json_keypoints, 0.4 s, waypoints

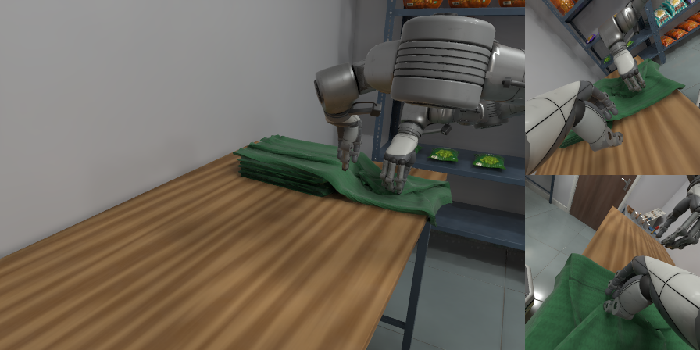R 519 -23 36, 0 3 -100, 12 99 3, 11, tips 16 37 134, 25 63 135, 6 64 135, -11 64 131. L 596 165 153, 1 -7 -100, -20 98 -7, 35, tips 14 -25 134, 25 -76 136, 7 -76 136, -11 -77 131. Base. Camera 234 1051 475, 53 -76 -36, -82 -57 0
{"right": {"points": [518.1, -26.4, 156.2, 516.8, -37.9, 35.7, 520.5, -7.3, 36.7], "thumb": [16.3, 36.8, 134.4], "index": [24.8, 63.4, 135.2], "middle": [6.5, 64.2, 135.1], "ring": [-10.9, 63.6, 130.6]}, "left": {"points": [593.9, 173.2, 272.9, 590.3, 192.1, 151.3, 601.2, 138.2, 155.1], "thumb": [14.4, -25.1, 134.3], "index": [25.1, -76.4, 135.8], "middle": [6.7, -76.4, 135.6], "ring": [-11.3, -77.1, 131.5]}, "base": [0.0, 0.0, 0.000]}

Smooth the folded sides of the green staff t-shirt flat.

{"right": {"points": [534.4, -17.1, 167.4, 533.0, -28.0, 46.9, 536.7, 1.8, 48.0], "thumb": [16.5, 37.0, 133.9], "index": [24.7, 63.9, 135.7], "middle": [6.5, 64.6, 135.0], "ring": [-10.9, 64.8, 131.7]}, "left": {"points": [593.6, 173.2, 273.1, 590.0, 192.1, 151.5, 600.9, 138.1, 155.3], "thumb": [14.6, -25.6, 134.4], "middle": [6.7, -76.5, 135.5], "ring": [-11.2, -76.9, 130.8]}}
